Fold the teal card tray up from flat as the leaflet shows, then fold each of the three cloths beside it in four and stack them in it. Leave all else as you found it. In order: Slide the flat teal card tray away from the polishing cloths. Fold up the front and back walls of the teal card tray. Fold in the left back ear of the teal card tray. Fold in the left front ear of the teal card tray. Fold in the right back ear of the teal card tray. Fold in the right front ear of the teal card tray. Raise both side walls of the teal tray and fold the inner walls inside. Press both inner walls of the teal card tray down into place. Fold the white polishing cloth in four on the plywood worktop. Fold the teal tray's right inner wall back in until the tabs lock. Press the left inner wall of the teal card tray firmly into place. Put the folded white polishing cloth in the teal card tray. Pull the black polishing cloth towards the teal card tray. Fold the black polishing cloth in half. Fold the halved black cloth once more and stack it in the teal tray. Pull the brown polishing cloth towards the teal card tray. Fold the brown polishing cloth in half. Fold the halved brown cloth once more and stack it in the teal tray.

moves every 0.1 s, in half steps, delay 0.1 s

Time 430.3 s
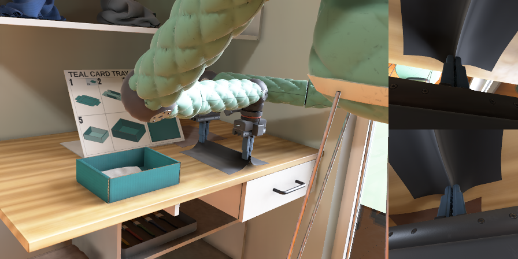C515 R516597586500600500425500434002e637536549 L551597547500600500575500567002e481532442

R501456498 L499456497
R501456498 L502456496
R499456497 L502456496
R499456497 L502456496
R499454497 L499454497e496480516
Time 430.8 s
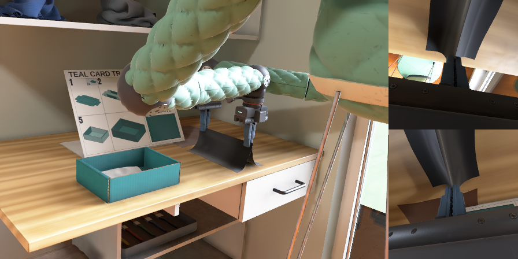C515 R516587587500600499425500434002e637534551 L551587547500600500575500567002e479530443

R501456498 L500456496
R501458498e486498504 L500458496
R501464498 L502468496
R499474497 L501476498
R499486497 L501486498
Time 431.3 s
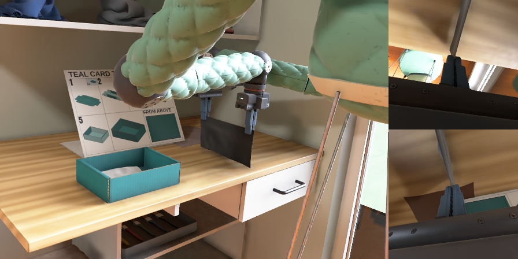C515 R516577586500600499425500434002e637532553 L551577547500600500575500567002e477526444

hold
R501496498 L500496496
hold
hold
hold
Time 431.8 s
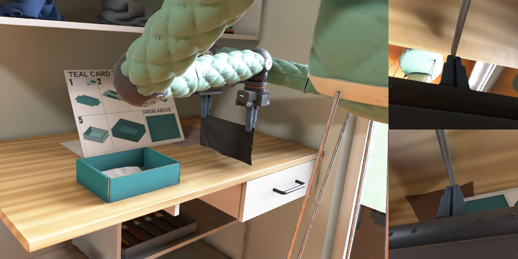C515 R516576587500600499425500434002e637531553 L551576547500600500575500567002e476526445

hold
hold
hold
R497502494 L498502495
R491508491 L494510490
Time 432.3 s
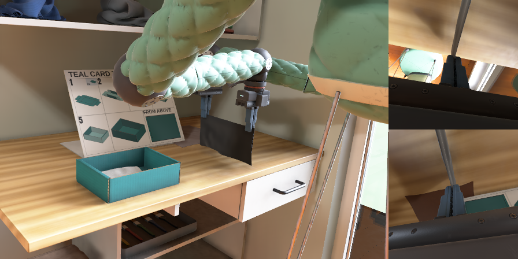C515 R516576587500600499425500434002e637531553 L551576547500600500575500567002e476526445

R487514486 L488516484
R484516483 L483516482
R479516480 L480516478
R477514479 L480514478
R479512480 L480514478
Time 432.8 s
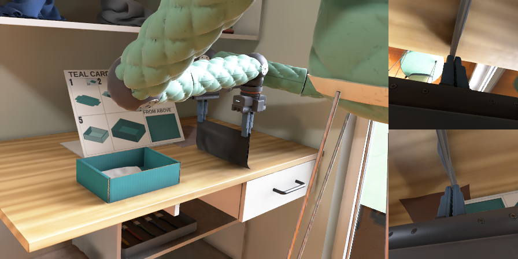C515 R511580583500600499425500434002e633534551 L547580543500600500575500567002e473528439

R479512480 L480514478
R480514478 L482514479
R480516478 L482516479e488500489
R481518481 L481518481
R482518483 L481518481
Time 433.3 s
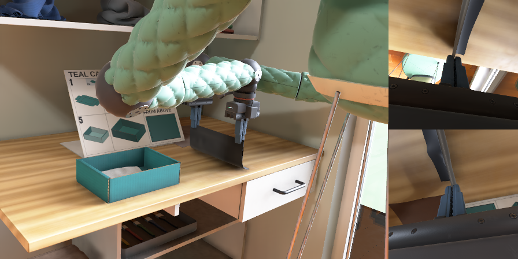C515 R507585578500600499425500434002e630536550 L542584539500600500575500567002e469529435

R483518482 L483520482
R483518482 L483520482
R483520482 L484520483
R483520482 L484520483
R484518483 L484520483
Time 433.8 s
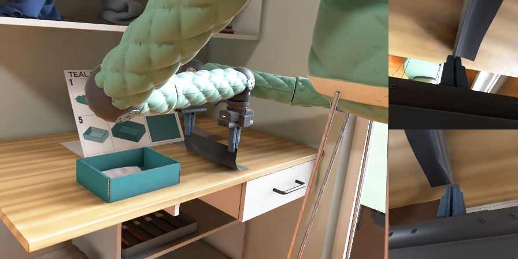C515 R502591574500600499425500434002e625539547 L537591535500600500575500567002e466531430

R484520484 L484520480
R484520484 L484520480
R484520483 L484520483
R483520482 L484522483
R483520482e470516484 L484520483
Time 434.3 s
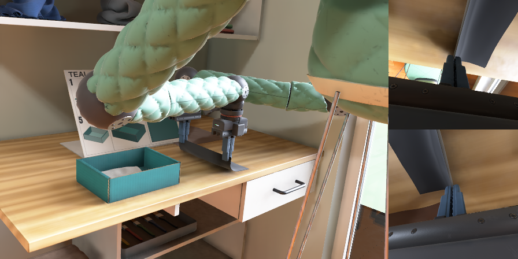C515 R497597570500600499425500434002e621542545 L533597530500600500575500567002e464534425

R483518482 L483518482
R483516482 L481518481
R481514481 L480516478e489500487
R481514481 L482514479
R484510484 L484508483
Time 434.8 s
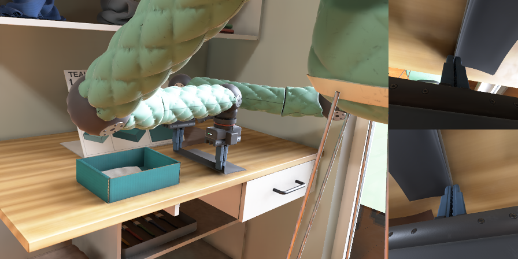C515 R492602566500600499425500434002e617545541 L528603526500600500574500567002e461535419

R489504487 L489506487
R493500492 L495502493
hold
hold
hold
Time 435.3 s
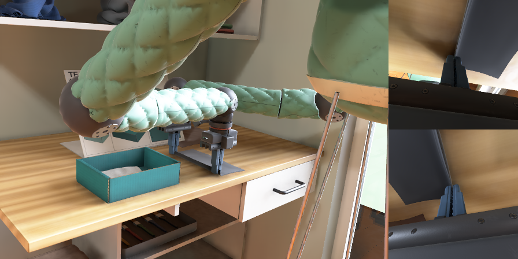C515 R490605563500600499425500434002e614546540 L525604524500600500575500567002e459535417

R501496498500500500522 L502496496500500500522
hold
hold
L499498497
hold
hold
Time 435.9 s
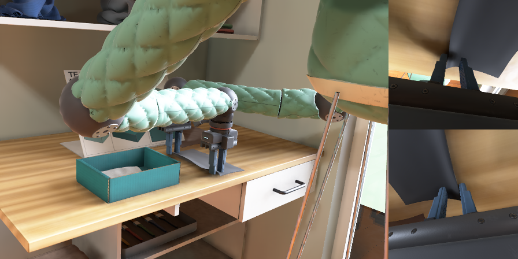C515 R490604564500600499425500434024e614546540 L525604524500600500575500567024e459536417

R498494495 L497494496
R491492491 L491492491
R489486487 L489486487
R489478487 L489480487
R494478490 L492480489
L497488494
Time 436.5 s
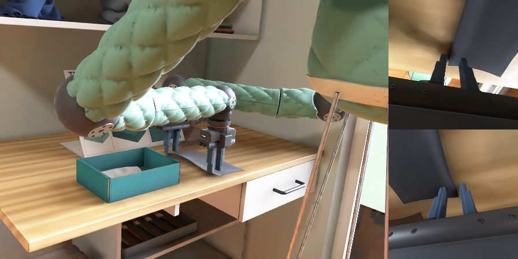C515 R488602562500600499425500434024e613546540 L523602522500600500575500567024e457535415

R499496497
hold
hold
R508490502502508501500 L494490494502508501500
R519482508502518501505 L488482493504518502505
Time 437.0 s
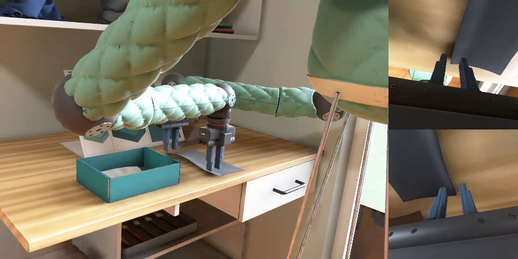C515 R487601562500600499425500434024e612546540 L523601522500600500575500567024e457534415

R530476512500526500500 L481476492505526503500
R534474514500532500508 L479474493504532505505
R538478514500534500500 L477478497506534506500e470464504
R540486510501534498500 L477484501507536504503
R544490508501536498500e522514485 L478490504508536502500
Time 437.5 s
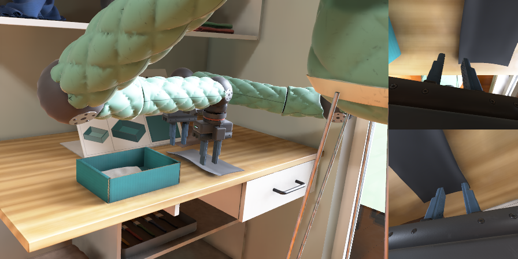C515 R495596565499600500412499453032e619546540 L518596521497600504588500547032e450528414

R543490505500536500505 L481490506508534502503
R544492499500536500500 L484490505510534503500
R545492497500534500503 L486490509510536503500
R544492494500534500500 L487492511511536501500
R543496492500534500503 L488494514511534501505
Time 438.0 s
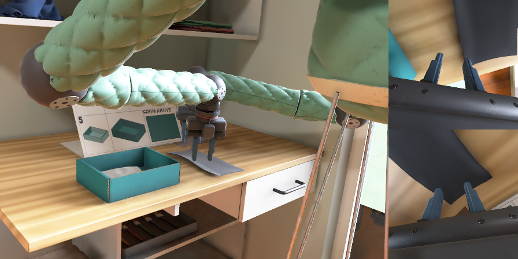C515 R506595566499600500401499484040e629550536 L513594523498599513599500516038e444522412

R538496489501534498500 L489494517511534501500
R538494489499534497500 L490494519510534499503e489478508
R532496488498534499500 L490494519510534499500
R528496486500536500505e509520471 L490496522510534499500
R525498484500536500500e505524469 L492496523508536498500
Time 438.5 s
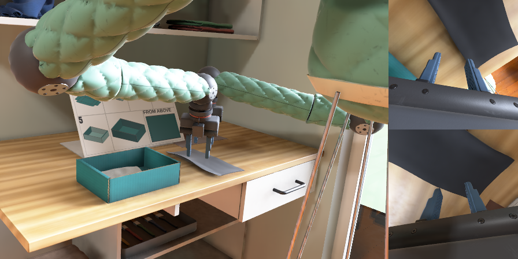C515 R516594564500600499401500516043e637553531 L510593528503597522599500484046e440516412

R523498483500534500500e502522471 L491496525506536497505
R518498483501534498500 L493498526506536497500
R517500482501536498505 L496498528506534497500
R510502481500536500500 L499500527505534498500
R509502480500536500500 L502502526505536498504
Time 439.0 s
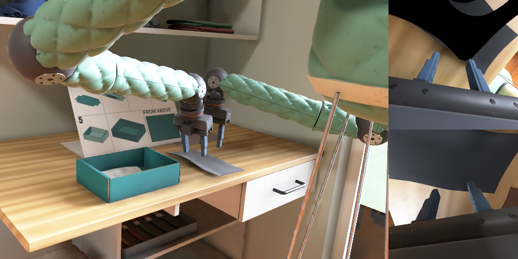C515 R522595560500600499414500550053e641560521 L508594536515596525587500450051e439512416

R507502479501536498500 L505502525506536497500
R504502480501534498503 L506502523505534496500
R501502482500526500500 L504500518504528497500
R499500488500518500500 L505498512503520499500e511494522
R499498493502510501500 L503498504
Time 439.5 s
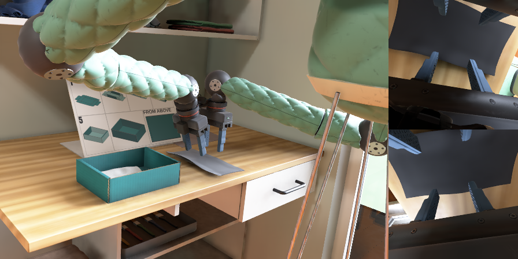C515 R523596556500600499430501572056e640564514 L509595543524594523570500428055e441511420

hold
R501498498500500500500 L501498498500500500500
L501496498
R501498498 L501500498
R502510501500502500500 L499512502501504498500
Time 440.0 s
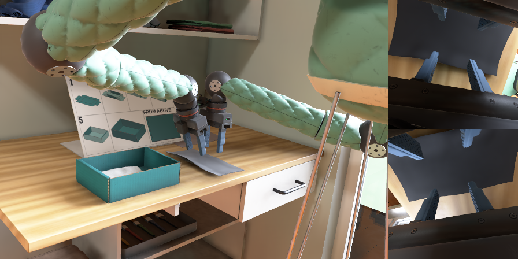C515 R523596555500600500434500575056e640565513 L510595544525594523567500425055e442510421

R503524504501506498500e487506491 L502524505501506498500
R503528504e487508491 L502528505500504500500
R502528501 L502526501
R501522498 L500522496
R500516496 L500518496
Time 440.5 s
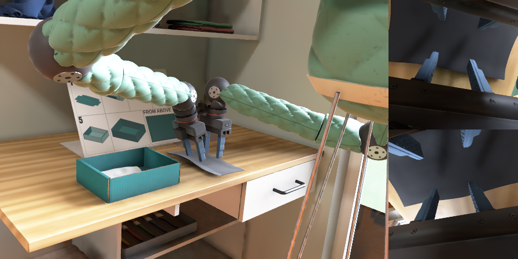C515 R523602557501600500436501577056e640566511 L509601545526594522564500423055e444513423

R499510497 L500512496
R499506497 L501506498
R501502498 L501502498
R501500498
L501500498
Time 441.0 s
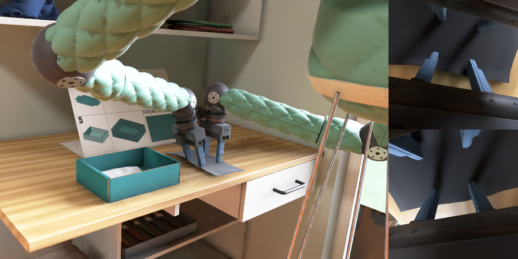C515 R523606556501600500436500577056e640566510 L510605545526594522564500424055e445515422

hold
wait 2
R501500498500500500490 L499500497500500500490
R501500498500500500490 L499500497500500500490
R501500498500500500490 L499500497500500500490
L502500496500500500503
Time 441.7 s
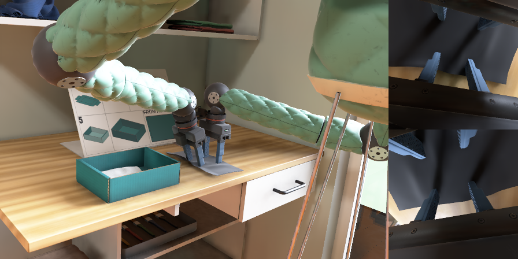C515 R523606556500600500436500576047e640566510 L509605545526594522564500423045e446515423

hold
hold
R500500496500500500490 L500500496500500500492
R500500496500500500490 L499500497500500500490
R501500498500500500503 L501500498500500500490
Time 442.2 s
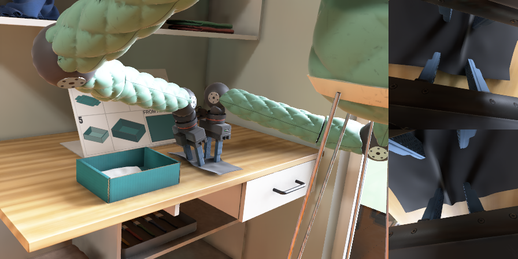C515 R523606556500600500436500576037e640566510 L510605545526594522564500423047e446515423

R501500498
R501500498500500500493 L502500496500500500493
hold
R501500498500500500490
hold
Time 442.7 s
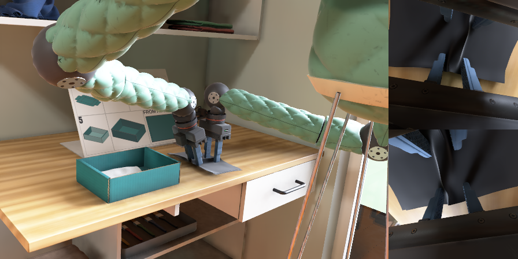C515 R523606556500600500436500576030e640566510 L510605545526594522564500424030e446515423

R499500497500500500490 L500500496500500500490
R500500496500500500490 L500500496500500500490
R502500496500500500503 L499500497500500500503
hold
L502500496
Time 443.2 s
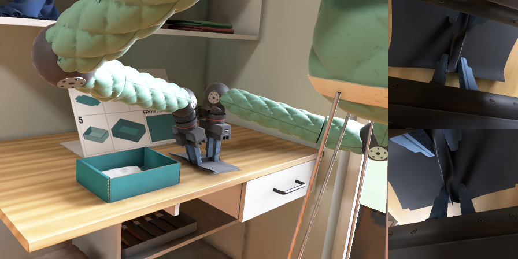C515 R523606556500600500436500576021e640566510 L510605545526594522564500423020e446515422

hold
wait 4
R499500497500500500490 L500500496500500500490
R499500497500500500490 L500500496500500500490
R501500498500500500490 L501500498500500500490
hold
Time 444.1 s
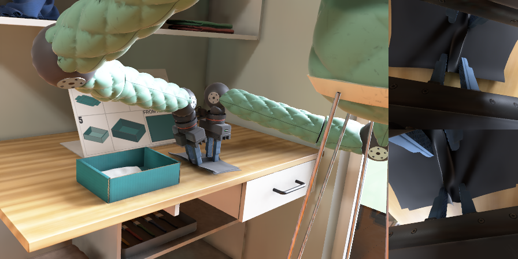C515 R523606556500600500436500576015e640566510 L510605545526594523564500424024e446515422

hold
hold
L500500496
hold
R501500498500500500493 L500500496500500500492
R501500498500500500493 L500500496500500500492
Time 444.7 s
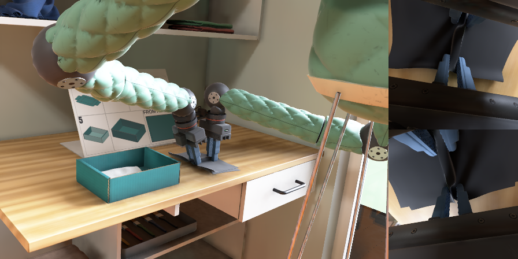C515 R523606556500600500435500576007e640566510 L510605545526594523564500424015e446515422

R499500497500500500503 L500500496500500500492
hold
R501500498500500500495 L501500498498500499494
L501500498498500499494
L502500496500502500495
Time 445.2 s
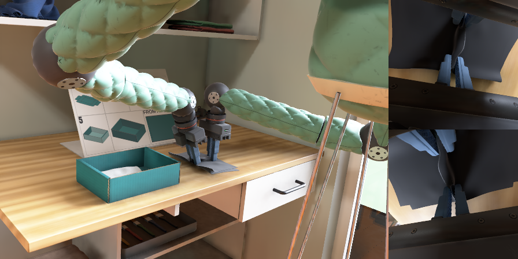C515 R523606556500600500435500576009e640566510 L510605545527594522565499424010e446515422

L500500496501502503495
L500500496499500502495
hold
L500500496500500500500
hold
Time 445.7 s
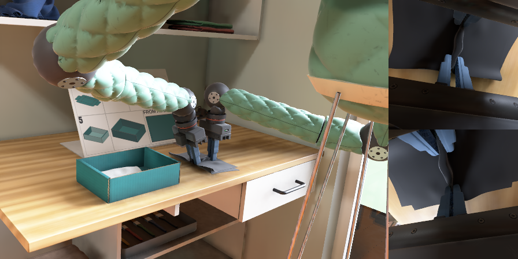C515 R523606556500600500435500576003e640566510 L510605545526594522564500423010e446515423

hold
R501498498 L501498498
hold
R501496498 L500496496
L500494496
R501494498
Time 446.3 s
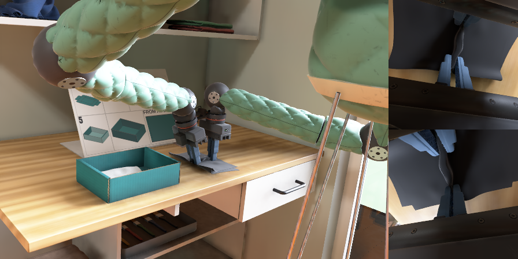C515 R523606556500600499435501576003e640566510 L510605545526594522564500423009e446515423

L499494497
R501494498
hold
L502496496
hold
hold
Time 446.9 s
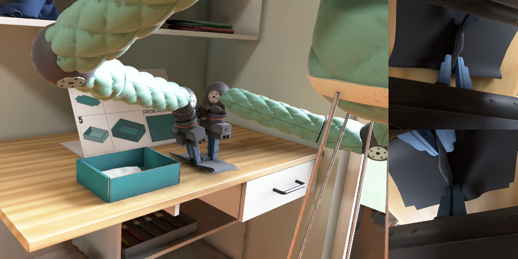C515 R523605556500600500435500576003e640566511 L510604545526594522564500423009e445515422

R501492498 L499492497
R501488498 L499486497
R501482498 L499482497e500490509
R501478498 L500478496
R499472497 L500472496
